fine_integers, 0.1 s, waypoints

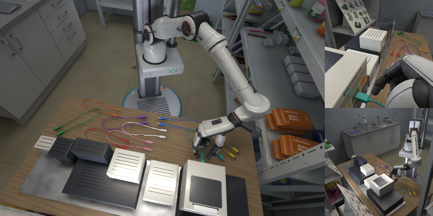R 787 69 113, 44 -20 -87, -42 -91 0, 14, tips 22 41 177, 32 92 178, 1 62 106, -16 57 94, -31 56 85. Base. Camera 963 -202 810, -54 18 -82, 23 97 5
78669,6889,11332,28747,-6327,7454,1438,2157,4112,17683,3217,9185,17842,74,6175,10560,-1605,5731,9429,-3077,5601,8460,0,0,0

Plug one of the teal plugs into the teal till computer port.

78772,6847,11132,28754,-6318,7522,1459,2170,4096,17687,3104,9206,17869,61,6223,10577,-1537,5753,9419,-2971,5585,8402,-8,-11,0
